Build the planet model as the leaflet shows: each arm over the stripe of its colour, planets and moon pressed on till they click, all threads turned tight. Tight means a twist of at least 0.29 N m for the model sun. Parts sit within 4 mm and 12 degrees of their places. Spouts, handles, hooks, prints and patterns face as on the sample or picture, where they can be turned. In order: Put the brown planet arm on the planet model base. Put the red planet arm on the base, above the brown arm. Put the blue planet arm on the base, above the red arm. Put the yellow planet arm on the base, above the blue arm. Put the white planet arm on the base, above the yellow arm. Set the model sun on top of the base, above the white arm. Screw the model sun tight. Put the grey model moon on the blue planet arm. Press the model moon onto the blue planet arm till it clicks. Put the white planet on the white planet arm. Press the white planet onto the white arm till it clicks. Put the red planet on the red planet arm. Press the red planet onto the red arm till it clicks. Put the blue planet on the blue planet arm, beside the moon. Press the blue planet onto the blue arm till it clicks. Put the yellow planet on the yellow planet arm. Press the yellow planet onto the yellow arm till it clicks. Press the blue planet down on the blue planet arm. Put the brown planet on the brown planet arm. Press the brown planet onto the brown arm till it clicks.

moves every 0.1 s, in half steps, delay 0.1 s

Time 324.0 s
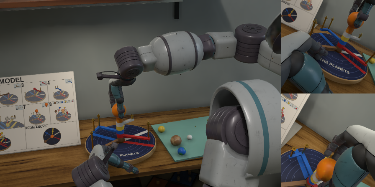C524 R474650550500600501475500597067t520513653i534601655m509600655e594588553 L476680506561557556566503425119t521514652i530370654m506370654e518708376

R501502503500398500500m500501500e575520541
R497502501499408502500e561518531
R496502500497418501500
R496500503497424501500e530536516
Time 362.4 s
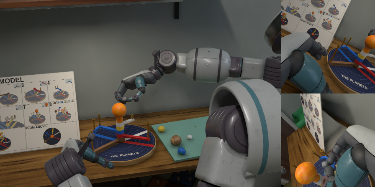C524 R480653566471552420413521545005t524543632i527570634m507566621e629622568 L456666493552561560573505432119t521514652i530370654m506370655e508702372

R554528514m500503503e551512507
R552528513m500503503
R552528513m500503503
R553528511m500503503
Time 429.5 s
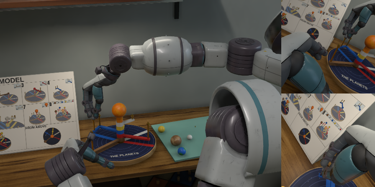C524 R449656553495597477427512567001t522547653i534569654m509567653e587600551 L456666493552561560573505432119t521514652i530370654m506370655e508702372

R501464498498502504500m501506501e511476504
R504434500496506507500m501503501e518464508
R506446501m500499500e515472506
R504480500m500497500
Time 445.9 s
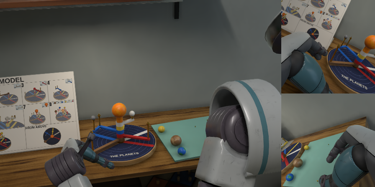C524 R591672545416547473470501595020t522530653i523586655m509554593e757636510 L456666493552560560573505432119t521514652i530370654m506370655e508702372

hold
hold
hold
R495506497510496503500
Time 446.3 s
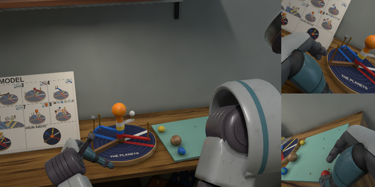C524 R594681544416547472469501595020t522530653i523586655m509554593e758638508 L456666493552561560573505432119t521514652i530370654m506370655e508702372

R489514494519492506500
R485520494518492508500
R484522496513496505500
R484522496e490528501
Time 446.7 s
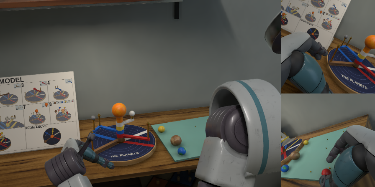C524 R592683543416547473465490593020t522530653i523586655m509554593e756644507 L456666493552561560573505432119t521514652i530370654m506370655e508702372

R487518495502500501500
R492510498
hold
hold
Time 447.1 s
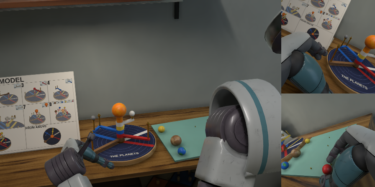C524 R589687542416547474465487593020t522530653i523586655m509554593e754649507 L456666493552561560573505432119t521514652i530370654m506370655e508702372

R500500500t500502500i500499500
Rt499505500i500496500
hold
Rt500505500i501496500
Rt500504500i500496500
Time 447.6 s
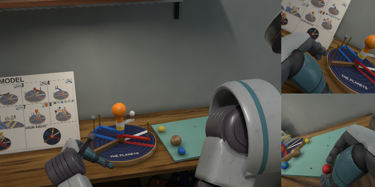C524 R589687542416547474465487593016t521533653i523584655m509554593e754649507 L456666493552561560573505432119t521514652i530370654m506370655e508702372

Rt500504500i500496500
Rt500504500i500496500
Rt500501500i500499500
Rt501505499i501496499m500500498
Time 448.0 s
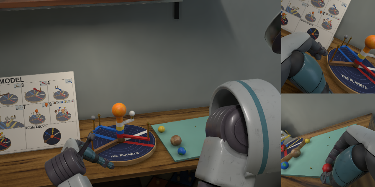C524 R589687542416547474465487593009t521538654i523580655m509554593e754649507 L456666493552561560573505432119t521514652i530370654m506370655e508702372

Rt501506498i501494498m500499496
Rt501508498i501493498
Rm500500496
Rm500500496
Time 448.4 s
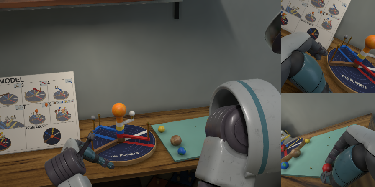C524 R589687542416547474465487593007t521539653i524579655m509554590e754649507 L456666493552561560573505432119t521514652i530370654m506370655e508702372

Rm500500496
Rm500500496
hold
Rm500500496
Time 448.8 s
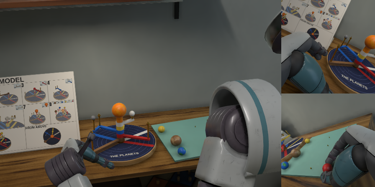C524 R589687542416547474465487593007t521539653i523579655m509554584e754649507 L456666493552561560573505432119t521514652i530370654m506370655e508702372

hold
hold
R500498500m500502498
R500496500
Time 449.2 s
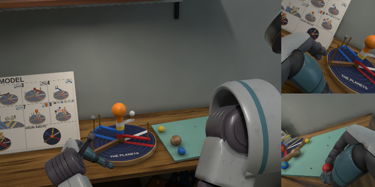C524 R589687542416547474465487593007t521539653i523579655m509554581e754649507 L456666493552561560573505432119t521514652i530370654m506370655e508702372

R500490500
R500486500
hold
hold
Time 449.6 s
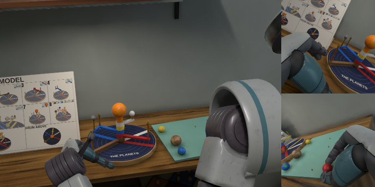C524 R589685542416547474465487593008t521539653i523579655m509556579e755647507 L456666493552561560573505432119t521514652i530370654m506370655e508702372

hold
R494476499
R484452500
R461432501
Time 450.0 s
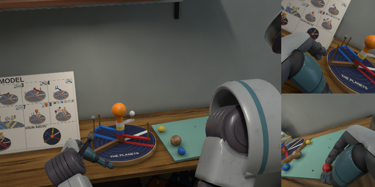C524 R589683542416547474465488593008t521539653i523579655m509556579e754647508 L456666493552561560573505432119t521514652i530370654m506370655e508702372

R436424501
R418426500500502500500e434520582
R409432500i501493499e419528588
R405440498e405532589
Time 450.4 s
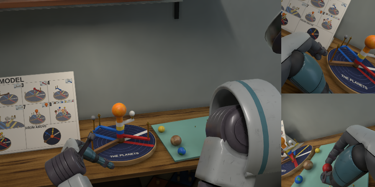C524 R579670543416547474465488593008t521539653i523579655m509556579e746647521 L456666493552561560573505432119t521514652i530370654m506370655e508702372

R401446498500502500500e393534587
R398456499e382536581
R394462498502502501500e374534575
R391472499502504501500e369534567
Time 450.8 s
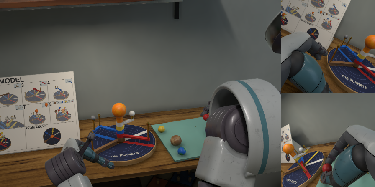C524 R558657542415547475466488593008t521539653i523579655m509556579e723654540 L456666493552561560573505432119t521514652i530370654m506370655e508702372

R391476499e368530557
R389484498e367528546
R389490498500502500500e369526535
R388498500500504500500e372524525
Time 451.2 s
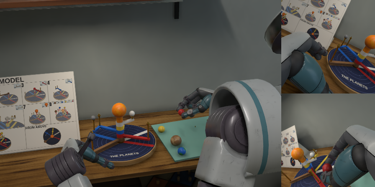C524 R532651542415547476467487594008t521539653i524579655m509556579e695660553 L456666493552561560573505432119t521514652i530370654m506370655e508702372

R391508499e379524516
R404520500e400526504
R424528501e423528494
R459522500e458520493
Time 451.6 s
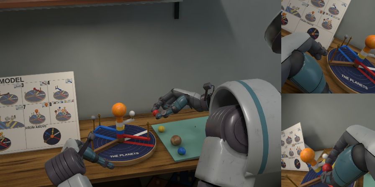C524 R511652542415548477468488594008t521539653i524579655m509556579e670664557 L456666493552561560573505432119t521514652i530370654m506370655e508702372

R488510500
hold
hold
R502502501500502500500
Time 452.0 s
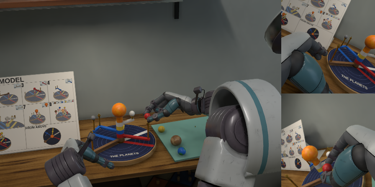C524 R503655542415547478468487594008t521539653i524579655m509556579e664667556 L456666493552561560573505432119t521514652i530370654m506370655e508702372

hold
R500506500
R501512498
R501518498
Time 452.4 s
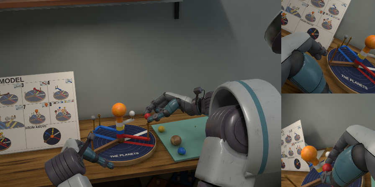C524 R503655542415547479469487594008t521539653i524579655m509556579e664668556 L456666493552561560573505432119t521514652i530370654m506370655e508702372

R501516498
R500510500
hold
hold
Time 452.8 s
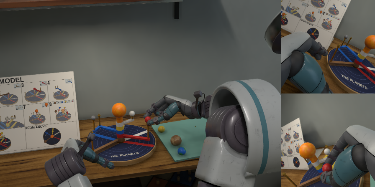C524 R503659542415547478469487594008t521539653i524579655m509556579e665670554 L456666493552561560573505432119t521514652i530370654m506370655e508702372

R500504500
R500508500
hold
hold
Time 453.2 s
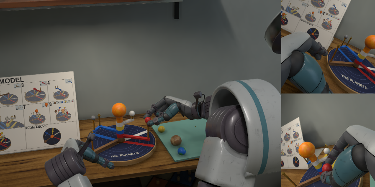C524 R503659542415547478469487594008t521539653i524579655m509556579e665670554 L456666493552561560573505432119t521514652i530370654m506370655e508702372

hold
R500502500t501506499i500495499
Rt500502500i500498500
Rt500499500i501500500
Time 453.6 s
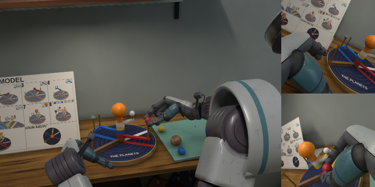C524 R503660542415547479469487594008t522539653i523579655m509556579e665671554 L456666493552561560573505432119t521514652i530370654m506370655e508702372

R499500502498500499500i500500499
R498490504487500495500t500499500i500501500e493474517
R495478504474500493500t500499500e488458525
R496480503481500494500t500497500i500503500e489468519
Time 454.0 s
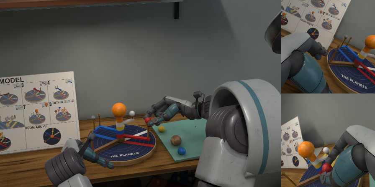C524 R503659542415548477469492595011t522537654i523580655m509556579e665669555 L456666493552561560573505432119t521514652i530370654m506370655e508702372

Rt500494500i499504500m500499504e496488507
Rt500495500m500500507
Rm500500507
Rm500501505
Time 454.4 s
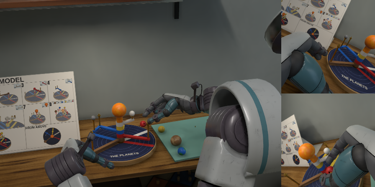C524 R503657542416548473469501595018t522532654i523584655m509555583e663665557 L456666493552561560573505432119t521514652i530370654m506370655e508702372

Ri500500499
Rm499500503
hold
Rm500500502
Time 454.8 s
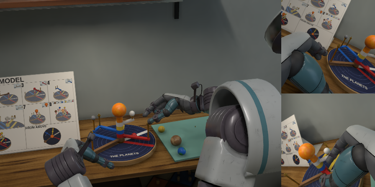C524 R503657542416548473469500595019t522531654i523585655m509556588e663665557 L456666493552561560573505432119t521514652i530370654m506370655e508702372

R500500500498500499500m500500502
hold
Rt500503499m500499503
Rt500506500i500496501m500499502
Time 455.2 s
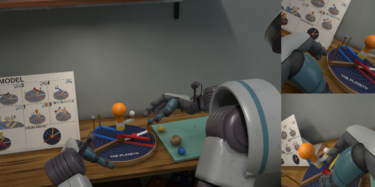C524 R503657542417548472469501595019t522531654i523585655m508556591e663665557 L456666493552561560573505432119t521514652i530370654m506370655e508702372

Ri501492500
Rt500504500i501495500
Rt500505500i501494500
Rt500501500i500499500
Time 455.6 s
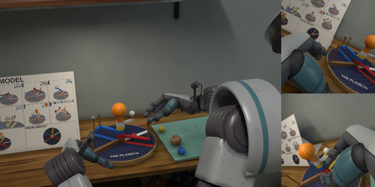C524 R503657542417548472469501595010t522537653i523580655m509555593e663665557 L456666493552561560573505432119t521514652i530370654m506370655e508702372

Rt500509497i501490497m500500498
Rt500501500i500498500m500499500
Rt500504499i500496499m500499500
Rt501513496i502488496m500500497
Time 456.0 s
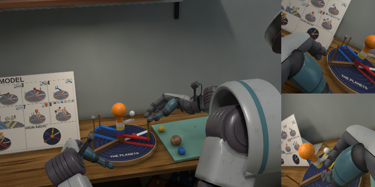C524 R503657542417548472469501595000t522543652i524572654m509555592e663665557 L456666493552561560573505432119t521514652i530370654m506370655e508702372

Rt500498501i500502501m500501500
R500504500t500500501i500501500
R501508503t500502500i500499500m500500496
R499510502t499497501i499504501m500500501
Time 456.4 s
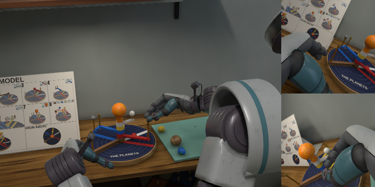C524 R503657542417548472469501595000t522546652i525570654m509554591e663665557 L456666493552561560573505432119t521514652i530370654m506370655e508702372

R500512500t499495501
R498512499m500500503
R500510500m500500501
R500506500
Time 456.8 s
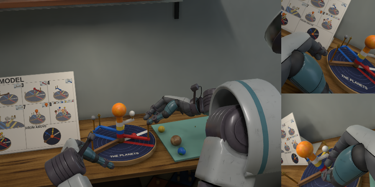C524 R503659542417548472469501595001t521543653i524574655m509554592e664666556 L456666493552561560573505432119t521514652i530370654m506370655e508702372

hold
hold
hold
R504482509501496498500t500496500i499504500
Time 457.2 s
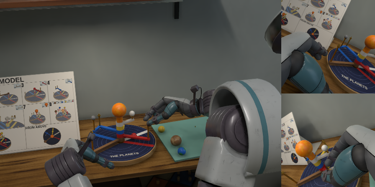C524 R503660542417548472469501595002t521542653i524575655m509554593e664667556 L456666493552561560573505432119t521514652i530370654m506370655e508702372

R506466522502490496500t500492500i499507500
R503474540504480493500t501490500i499510500e524420539
R497494555505470491500t500492500i499508500e529398543
R493506562506464489500e524386543
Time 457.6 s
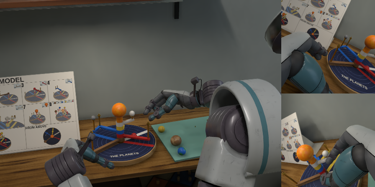C524 R504656548422551465459501591015t521533653i523583655m509554593e666658560 L456666493552561560573505432119t521514652i530370654m506370655e508702372

R491514566506466489500t500498500e510382540
R483530559505470491500e490398531
R478546552504476493500e475426520
R474558536503486495500
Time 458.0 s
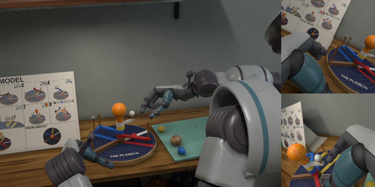C524 R501661560435558450439501579020t521530653i523586655m509554593e668635568 L456666493552561560573505432119t521514652i530370654m506370655e508702372

R473564520
R474562502
R475558491
R477550480500500500500e475538491
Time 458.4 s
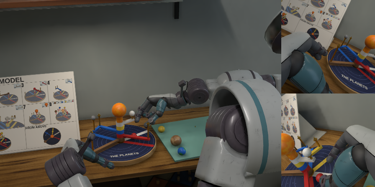C524 R496674563439559447436501577020t521530653i523586655m509554593e662635569 L456666493552561560573505432119t521514652i530370654m506370655e508702372

R479542477e478534490
R485524485e488524493
R496508495e495512497
Re500502500
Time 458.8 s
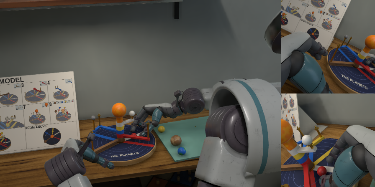C524 R492681559439559447436501576020t521530653i523586655m509554593e657642567 L456666493552561560573505432119t521514652i530370654m506370655e508702372

hold
R498500499
R492506493
R484510487
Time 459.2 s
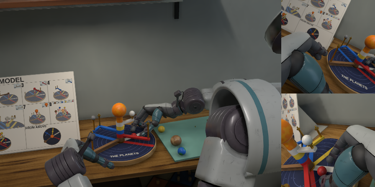C524 R492681559439559448436501577020t521530653i523586655m509554593e657642567 L456666493552561560573505432119t521514652i530370654m506370655e508702372

R481510485
R484508487
R492506493
hold
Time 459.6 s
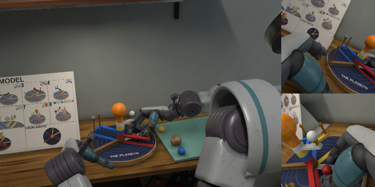C524 R489683556439559447436501576020t522530653i523586655m509554593e654645566 L456666493552561560573505432119t521514652i530370654m506370655e508702372

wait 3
R500502500
Rt499500500
hold
Rt498499500
hold
Rt498501500i500498500
Rt499504500i500495500
R498502499
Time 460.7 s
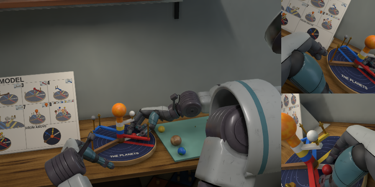C524 R489683556439559447436501577020t522530653i523586655m509554593e654646566 L456666493552561560573505432119t521514652i530370654m506370655e508702372

Rt499505500i501495500
Rt499504500i501495500
R500502500t499504500i501495500
Rt498505500i500495500
